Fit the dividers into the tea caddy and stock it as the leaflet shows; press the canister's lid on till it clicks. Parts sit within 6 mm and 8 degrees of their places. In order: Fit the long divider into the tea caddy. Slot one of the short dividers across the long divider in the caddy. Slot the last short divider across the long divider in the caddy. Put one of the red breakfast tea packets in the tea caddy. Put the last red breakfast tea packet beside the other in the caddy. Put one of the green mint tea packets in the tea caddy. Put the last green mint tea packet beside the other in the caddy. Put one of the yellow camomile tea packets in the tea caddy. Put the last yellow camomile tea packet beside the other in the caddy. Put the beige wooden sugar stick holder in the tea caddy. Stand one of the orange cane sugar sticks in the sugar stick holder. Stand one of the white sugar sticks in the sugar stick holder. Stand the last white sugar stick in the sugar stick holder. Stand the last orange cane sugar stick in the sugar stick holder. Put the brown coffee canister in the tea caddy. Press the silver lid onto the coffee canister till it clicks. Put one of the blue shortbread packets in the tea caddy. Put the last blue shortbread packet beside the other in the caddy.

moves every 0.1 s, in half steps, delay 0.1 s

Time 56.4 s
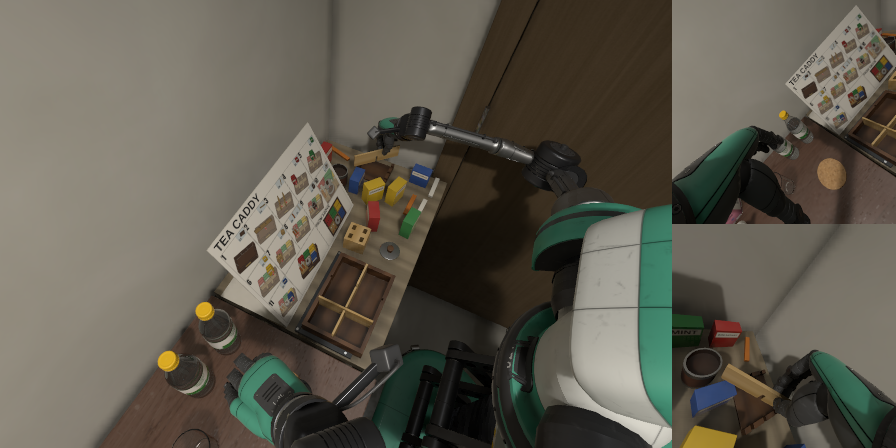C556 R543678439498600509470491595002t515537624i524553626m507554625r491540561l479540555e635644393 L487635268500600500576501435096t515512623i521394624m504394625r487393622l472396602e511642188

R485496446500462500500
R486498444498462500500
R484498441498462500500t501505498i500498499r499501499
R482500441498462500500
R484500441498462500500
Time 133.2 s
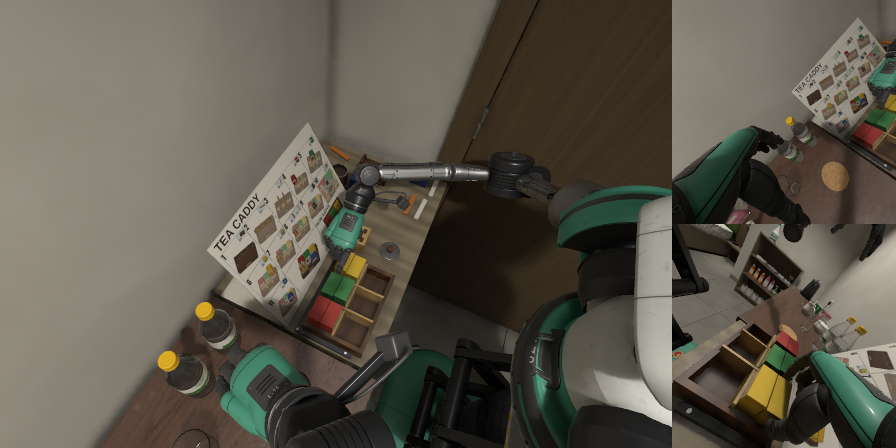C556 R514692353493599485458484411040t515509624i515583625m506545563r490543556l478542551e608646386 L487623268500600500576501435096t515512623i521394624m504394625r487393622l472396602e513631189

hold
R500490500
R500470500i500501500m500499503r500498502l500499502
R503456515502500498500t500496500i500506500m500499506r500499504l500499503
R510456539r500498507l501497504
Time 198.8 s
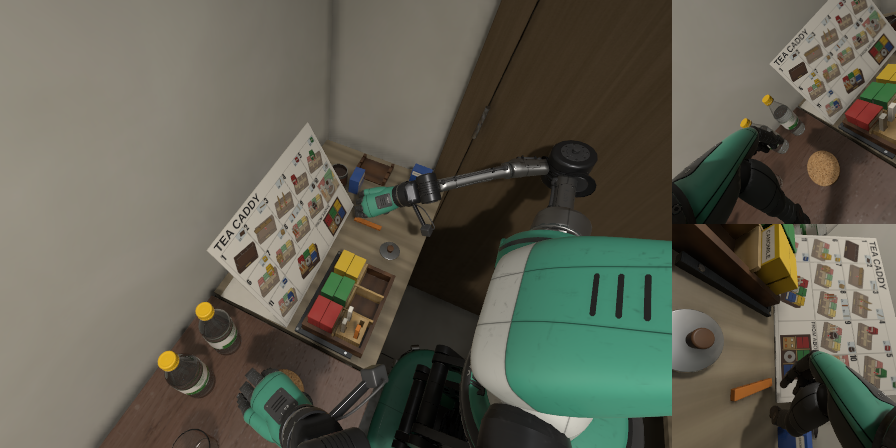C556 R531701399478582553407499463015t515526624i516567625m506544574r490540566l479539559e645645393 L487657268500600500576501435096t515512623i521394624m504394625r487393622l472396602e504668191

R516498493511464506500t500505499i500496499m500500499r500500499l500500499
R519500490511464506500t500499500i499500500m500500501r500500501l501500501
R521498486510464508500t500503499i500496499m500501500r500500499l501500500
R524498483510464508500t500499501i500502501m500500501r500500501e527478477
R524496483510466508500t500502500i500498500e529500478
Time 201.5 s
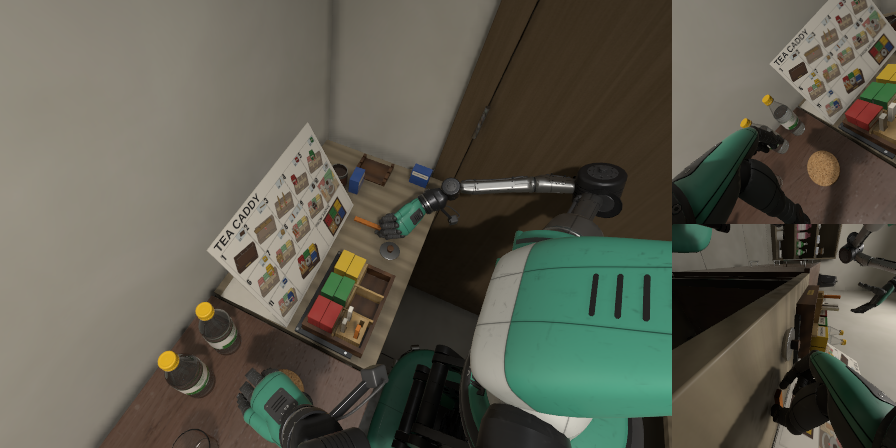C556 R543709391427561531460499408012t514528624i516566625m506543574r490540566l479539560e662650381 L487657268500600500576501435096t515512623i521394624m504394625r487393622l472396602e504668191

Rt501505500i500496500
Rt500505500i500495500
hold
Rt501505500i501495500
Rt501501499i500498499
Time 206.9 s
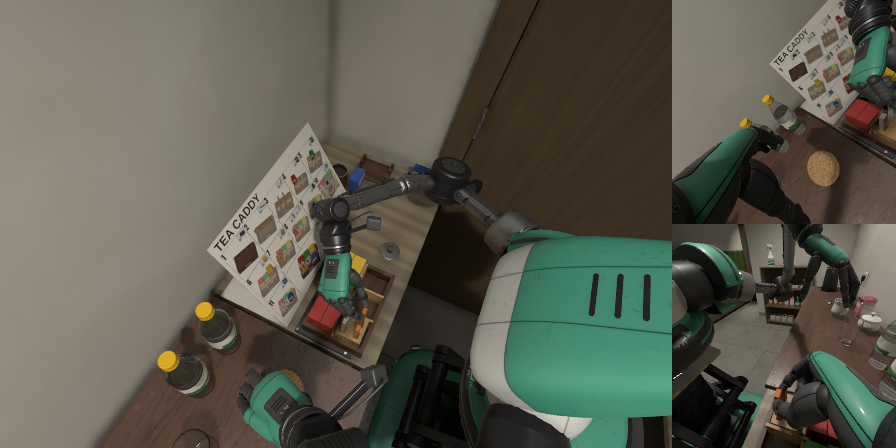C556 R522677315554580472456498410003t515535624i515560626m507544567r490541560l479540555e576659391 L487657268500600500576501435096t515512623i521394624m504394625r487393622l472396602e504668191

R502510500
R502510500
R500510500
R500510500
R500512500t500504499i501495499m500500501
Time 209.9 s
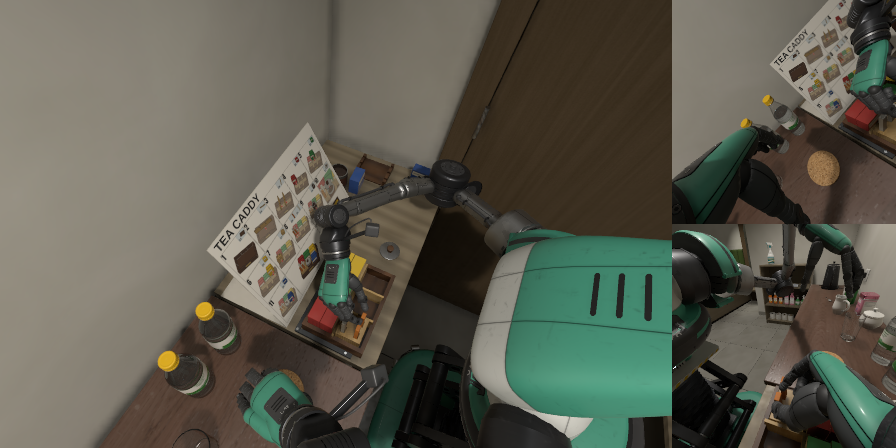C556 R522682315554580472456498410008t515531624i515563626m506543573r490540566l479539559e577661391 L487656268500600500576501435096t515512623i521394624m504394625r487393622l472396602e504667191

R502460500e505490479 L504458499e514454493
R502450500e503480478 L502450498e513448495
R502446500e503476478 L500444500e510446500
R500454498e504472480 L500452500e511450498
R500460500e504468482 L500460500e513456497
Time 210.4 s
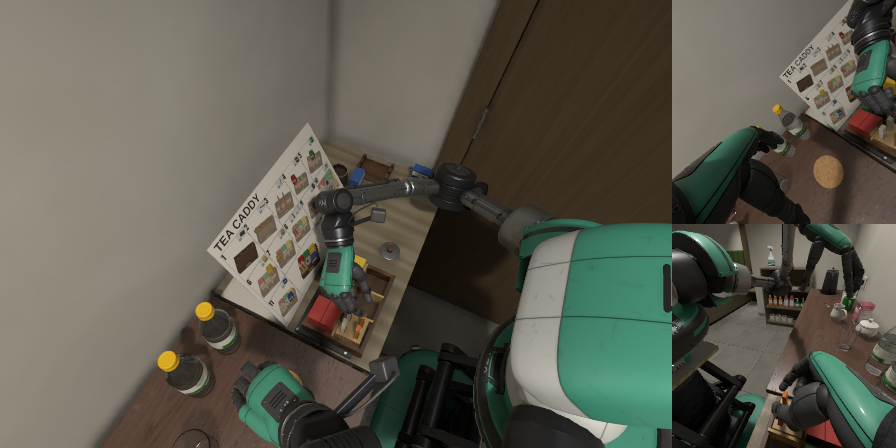C556 R523669315553580472456498410007t515531624i515563626m506544574r490540566l479539559e578657386 L488643268499600501576502435096t515512623i521394624m504394625r487393622l472396602e507654190

R500462500e504468482 L500462500e513456497
R500462500e506468483 L500462500e513456495
R500462498e506466483 L500460500e513456495
R500456500e504464482 L500456500e511454498
R500456500e503464484 L500456500e511454498
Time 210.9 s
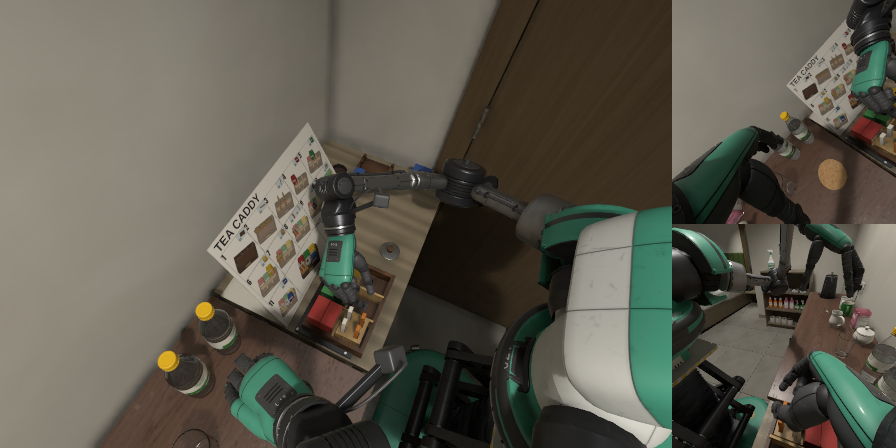C556 R523658315553580472456498410007t515531624i515563626m506544574r490540566l479539559e579648381 L488632268499600501576502435096t515512623i521394624m504394625r487393622l472396602e510642189

R500462500e503466484 L500462500e511458496
R500462500e503466484 L500462500e509458498
R500462500e503468484 L500462500e508458500
R500462500e501468484 L500462502e508460500
R500462500e501468484 L500462502500500500500e508460502
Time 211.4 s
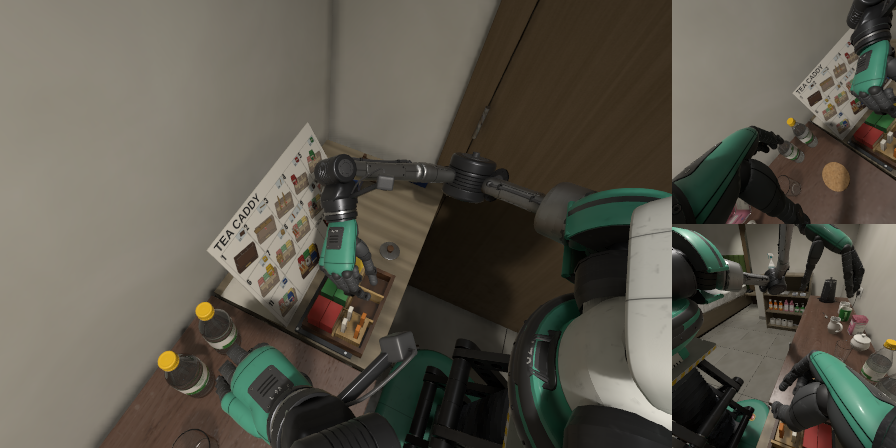C556 R522647315553580472456498410007t515531624i515563626m506544574r490540566l479539559e580639377 L488621268499600501576501435096t515512623i521394624m504394625r487393622l472396602e513630189

R500460500e502468482 L500462500e508458502
R500466500e502470482 L500466500e509460498
R500474500498500498500e504474482 L498472500e511464494
R500484500e501488484 L498484500e507476497
Re499502487 L500494500500500498500
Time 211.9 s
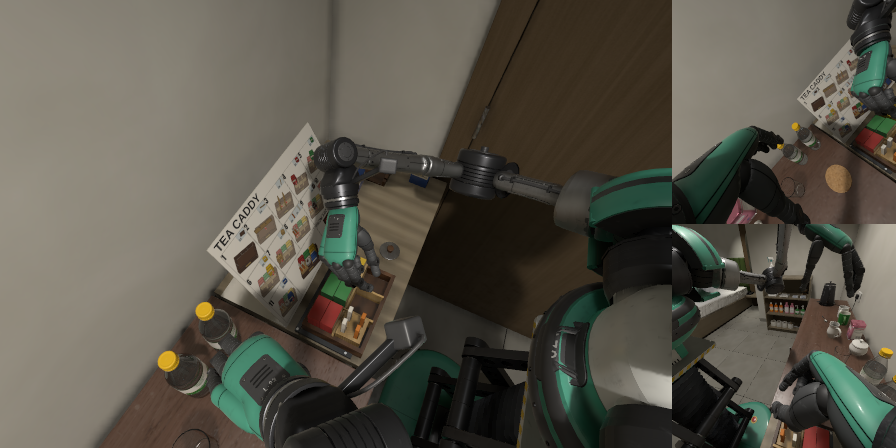C556 R523638315554580472456498410007t515531624i515563626m506544574r490540566l479539559e580631372 L487612268499600501576501435096t515512623i521394624m504394625r487393622l472396602e515620188

R500502500 L500502502
L498498502500500500500
L500496500
R500496500
R502496500500502502500t500497500i500503500
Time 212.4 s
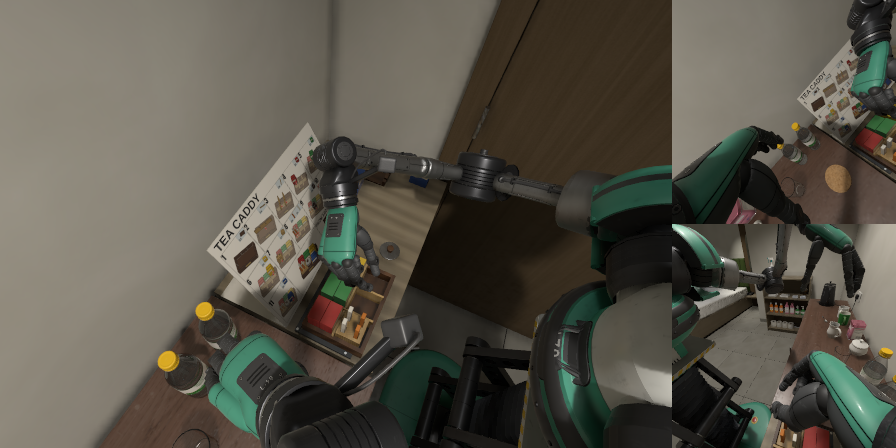C556 R522638315554579472456498410007t515531624i515563626m506544574r490540566l479539559e580632371 L487612268500600501576501435096t515512623i521394624m504394625r487393622l472396602e515619188

R501498504502508502500t500491500i500508500
R502498509502516502500t500486500i500514500
R505498513502524502500t500483500i500517500
R506500522503532505500t500482500i500518500
R507504534505536505500
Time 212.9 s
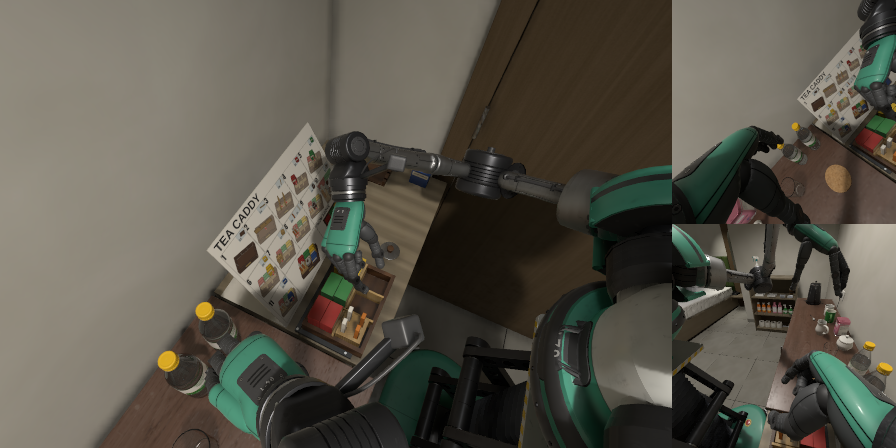C556 R523638317547581466444498417031t515516625i515579626m506544574r490540566l479539559e585633374 L487612268500600501576501435096t515512623i521394624m504394625r487393622l472396602e515619188

R507510544505536505500
R507518555503538505500
R505522560503538503500
R506524567505536503500
R506526569505536503500
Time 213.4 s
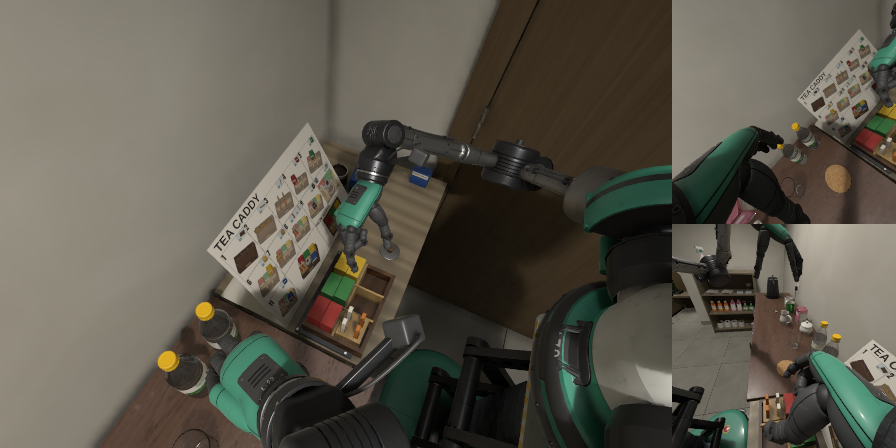C556 R523642329532584456421498439046t515505624i515588626m506544574r490540566l479539559e602634382 L487612268500600501576501435096t515512623i521394624m504394625r487393622l472396602e515619188

R505528571505538503500
R507530573507538504500
R506532577508536502500
R504530577506536501500
R502530576506538501500
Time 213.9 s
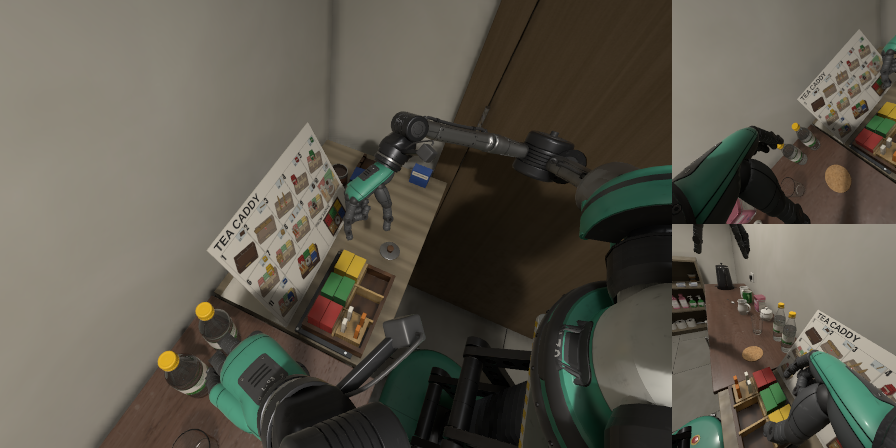C556 R524651351511588453404498473046t515505624i515588626m506544574r490540566l479539559e621632388 L487612268500600501576501435096t515512623i521394624m504394625r487393622l472396602e515619188

R504532577508538502500
R501532578508538500500e545472508
R500530578506538499500
R500532578506536499500
R499534580506536499500
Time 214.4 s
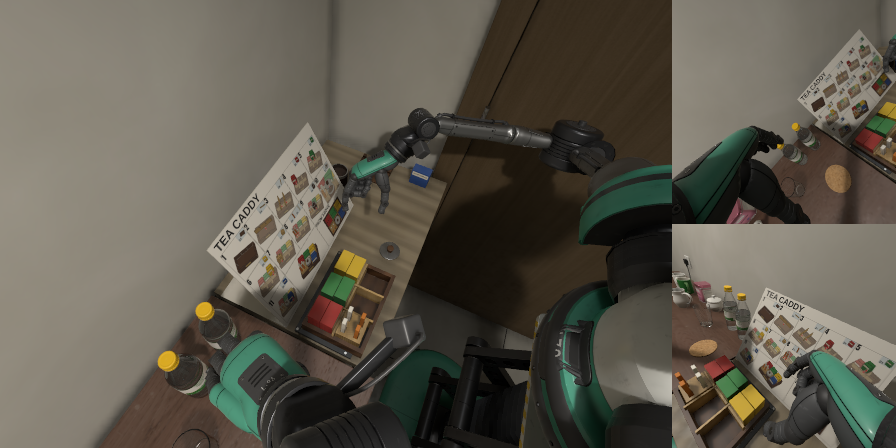C556 R524660372495590457400498508046t515505624i515588626m506544574r490540566l479539559e633626390 L487612268499600501576501435096t515512623i521394624m504394625r487393622l472396602e516619188

R497530579506538499500
R495530579509538498500
R493532578507538497500
R493532580507538497500
R493532580507538497500
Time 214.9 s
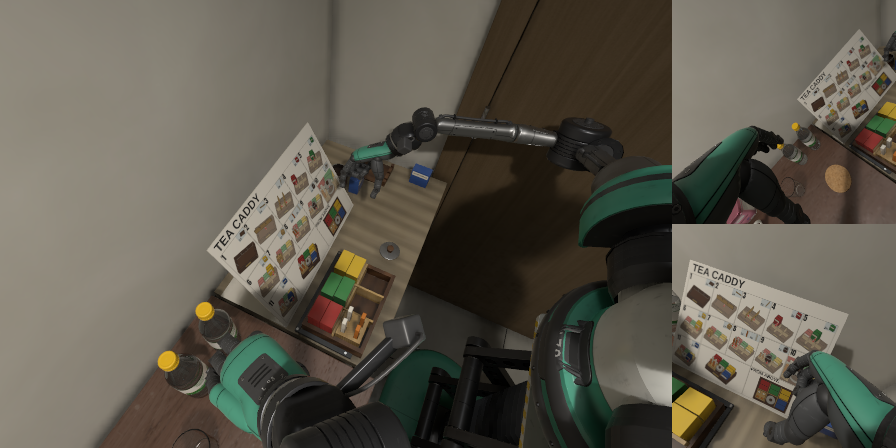C556 R522669394483592466409498542046t515505624i515588626m506544574r490540566l479539559e637624390 L487612268500600501576501435096t515512623i521394624m504394625r487393622l472396602e516619188

R491532580507538495500
R489532579505538495500
R489532579505538495500
R487532577507538495500
R486532575505538495500
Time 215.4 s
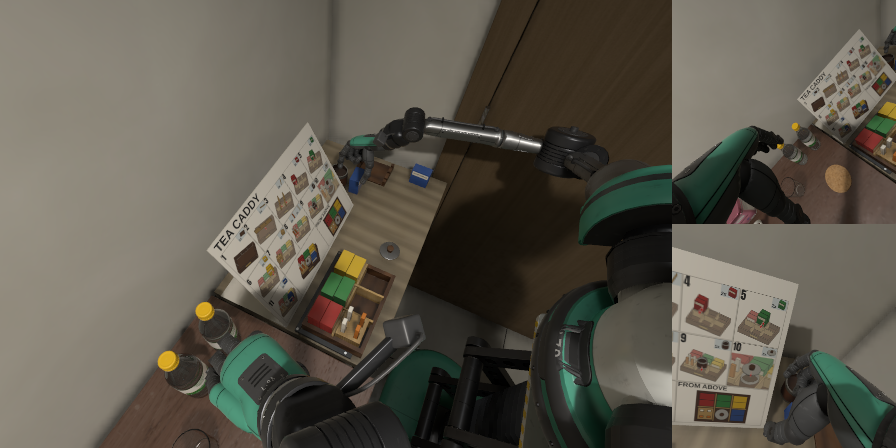C556 R519677417476595478429499571046t515505624i515588626m506544574r490540566l479539559e631629388 L487612268499600501576501435096t515512623i521394624m504394625r487393622l472396602e516619188

R482534572505536495500
R480532565505536495500
R473532549503534495500
R470530532503528495500
R478528516503518497500
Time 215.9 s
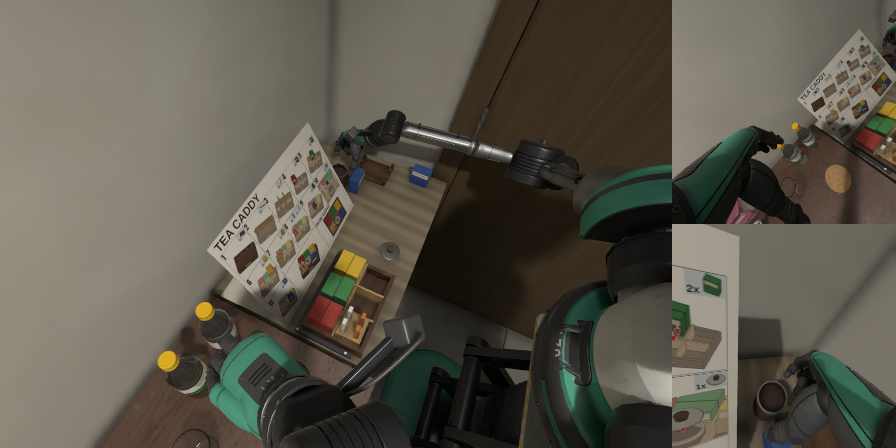C556 R514686434475596488455499589046t515505624i515588626m506544574r490540566l479539559e618636385 L487612268499600501576501435096t515512623i521394624m504394625r487393622l472396602e516619188

R489522506502510498500
hold
R498502498
hold
hold
hold
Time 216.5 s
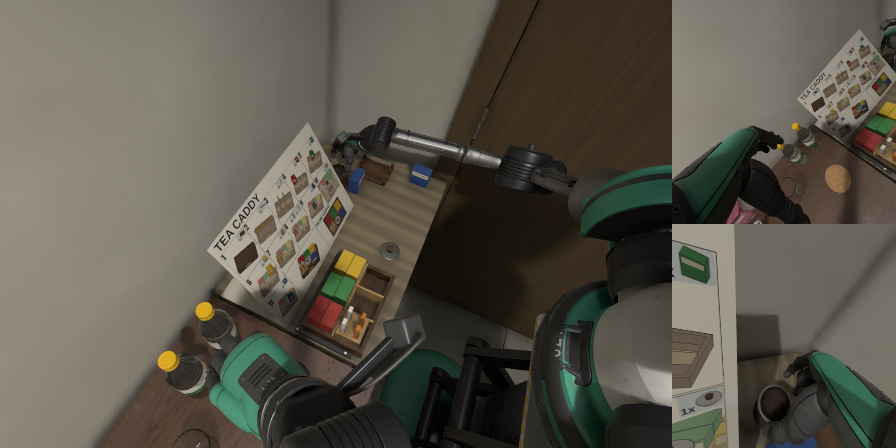C556 R511690436475596491461499592046t515505624i515588626m506544574r490540566l479539559e611638383 L487612268499600501576501435096t515512623i521394624m504394625r487393622l472396602e516619188

R502514498
R503528497
R503532497
R500524498
R500514498
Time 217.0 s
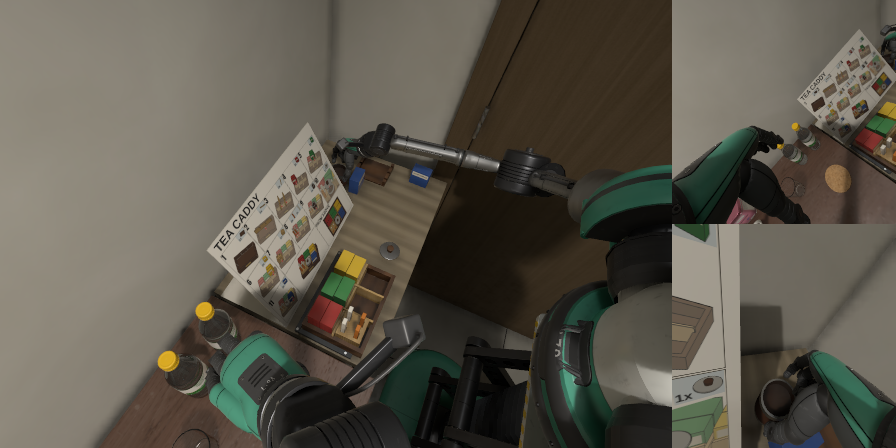C556 R512696435475597491461499592046t515505624i515588626m506544574r490540566l479539559e611639382 L487612268500600501576501435096t515512623i521394624m504394625r487393622l472396602e516619188

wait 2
Rt500502500
Rt500505500i500498500
hold
Rt500504500
Rt500504500i500498500
Ri500498500
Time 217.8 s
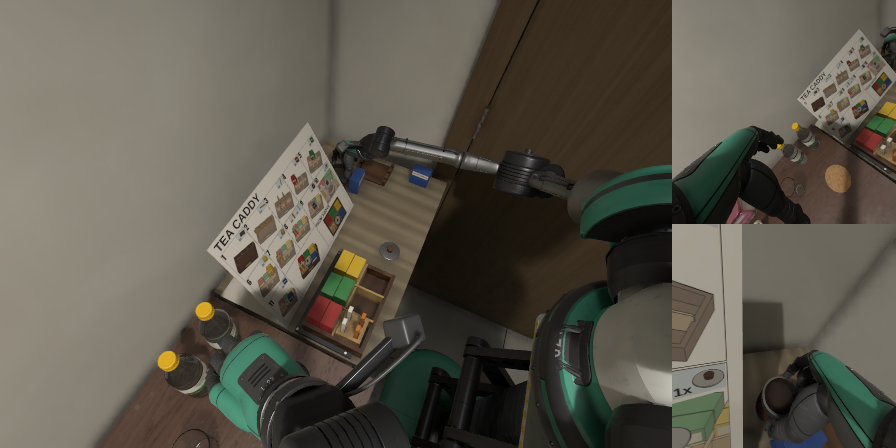C556 R512697435475597491461499592039t515511624i515586626m506544574r490540566l479539559e611640381 L487612268500600501576501435096t515512623i521394624m504394625r487393622l472396602e516619188

Rt500503500i500498500
Rt500503500i500497500
Rt500503500
Rt500503500
Rt500501500i500499500
Rt500505499i500495499m500500499r500500499l500501499
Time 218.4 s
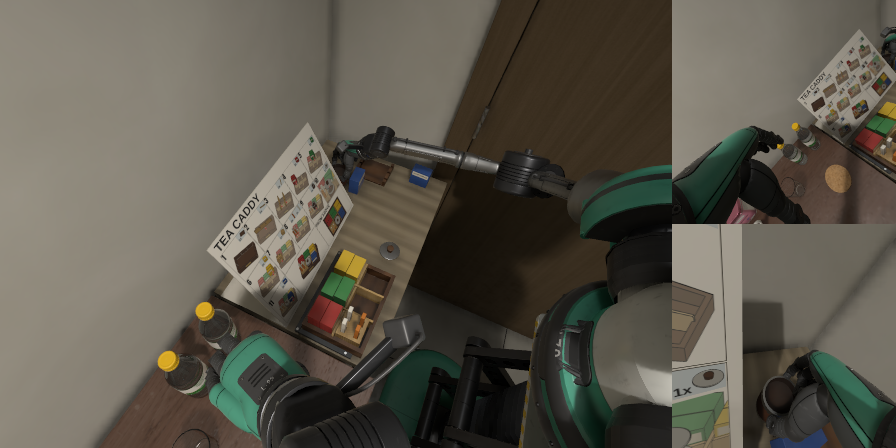C556 R512697435475597491461499592035t515514625i515584626m506544574r490540566l479539559e611640381 L487612268500600501576501435096t515512623i521394624m504394625r487393622l472396602e516619188

Rt501510499i501490499m500500497r500500497l500500497
Ri501490499l501500497
R500496500t501512499i501488499m500500497r500500497l501501497
R501480504m500500497r500500497l501501497
R503460513m500500497
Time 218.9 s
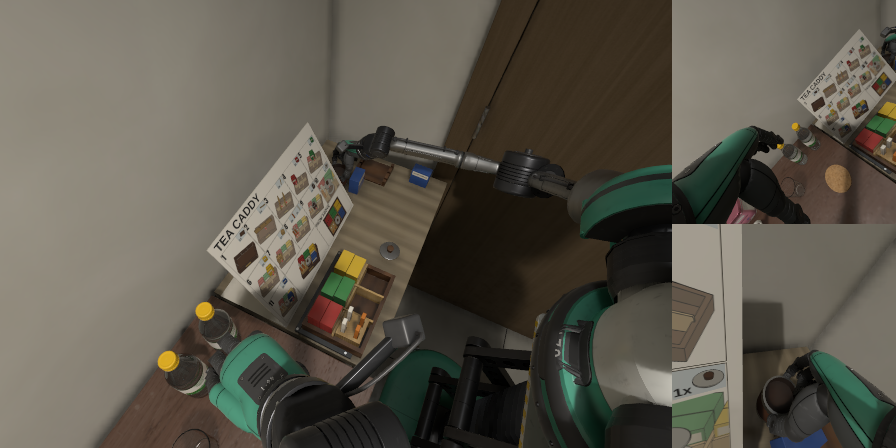C556 R512696435475597491461499592033t515515624i516582625m506544571r490540562l479540556e611640381 L487612268500600501576501435096t515512623i521394624m504394625r487393622l472396602e516619188

R507438522t501512498m500500497r500500497l500500498
R511420525498502500500e511468523
R521416498m500500497r500501497l500500498
R529424459
R534444428500502498500
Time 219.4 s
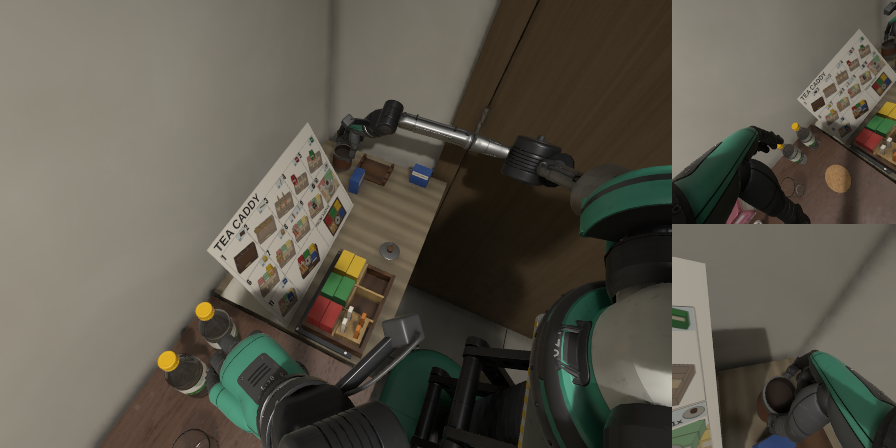C556 R515678437475596491462499593033t515515624i515582625m506544566r490540558l479540553e615634386 L487612268500600501576501435096t515512623i521394624m504394625r487393622l472396602e515619188

R534464409m500501497r500501498l500501499
R532480399
R529486396
R527490395498500500500r499501499l500501499
R525490395
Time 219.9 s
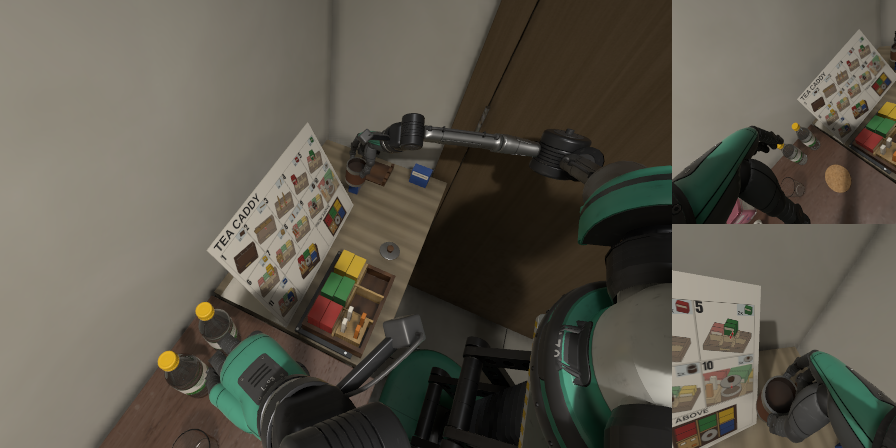C556 R524670412475597492463498593033t515515624i515582625m506545563r490541556l478541551e630631388 L487612268500600501576501435096t515512623i521394624m504394625r487393622l472396602e515619188

R521490394e515496499
R517490393500502500500e503506497
R515492393e491516494
R509494391
R503494390498500500500
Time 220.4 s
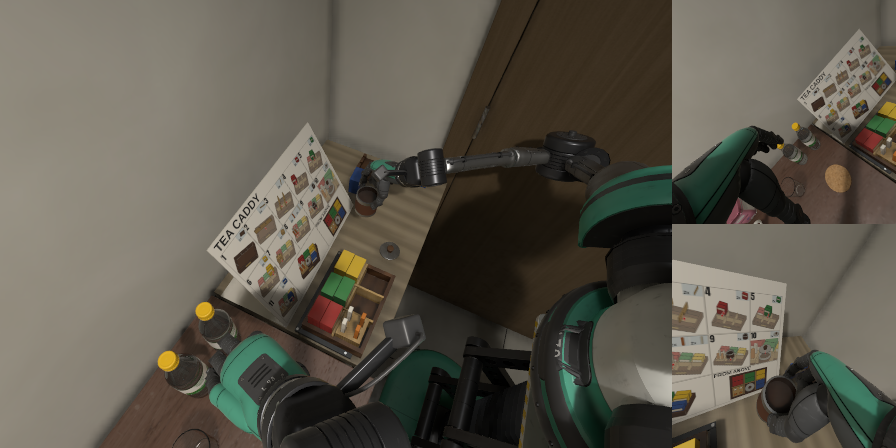C556 R529668384475597493465498593033t515515624i515582625m506545563r490542556l478542551e633631387 L487612268500600501576501435096t515512623i521394624m504394625r487393622l472396602e515619188

R499494389
R497494391
R493494392498502500500
R490498394e429544460
R490506394e430538456
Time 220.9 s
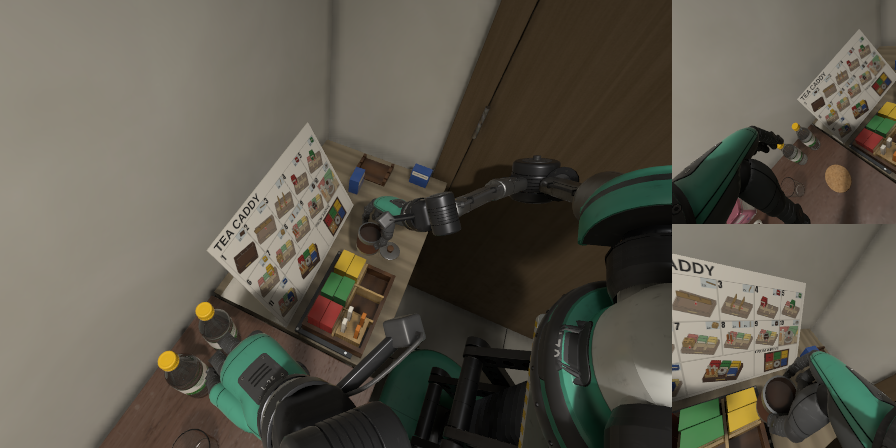C556 R528666354474596492466499594033t515515624i515582625m506545563r490542556l478542551e620644380 L487612268499600501576501435096t515512623i521394624m504394625r487393622l472396602e515619188

R494520396e439538450
R496534405e454538447
R497552428500502500500e474532458
R500562451e494524470
R502552472498500500500e506516483
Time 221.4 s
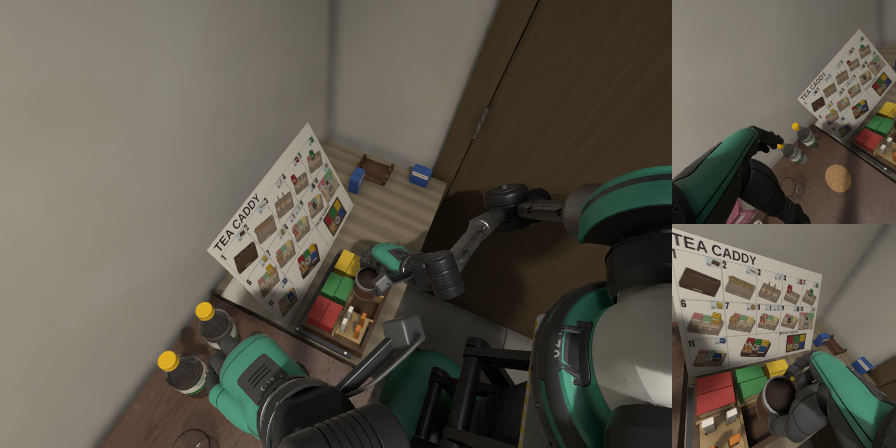C556 R527676331475596492467499594033t515515624i515582625m506545563r490542556l478542551e606654368 L487612268500600501576501435096t515512623i521394624m504394625r487393622l472396602e515619188

R503534486
R501518496
hold
hold
hold
